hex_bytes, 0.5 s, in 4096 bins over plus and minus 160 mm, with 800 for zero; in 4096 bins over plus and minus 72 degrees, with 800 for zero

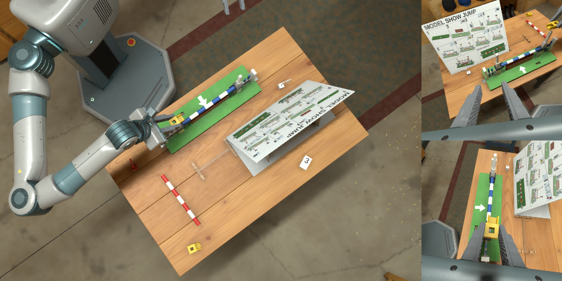R -121 1229 242, 48 82 31, 55 0 -84, 29. L 84 1141 612, 20 77 -61, -95 0 -31, 44. Base. Camera 2292, 0 99 14, 100 -1 0

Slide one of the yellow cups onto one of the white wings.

8027ED85380C7FF7EBFFE800800800800800800A82800800800
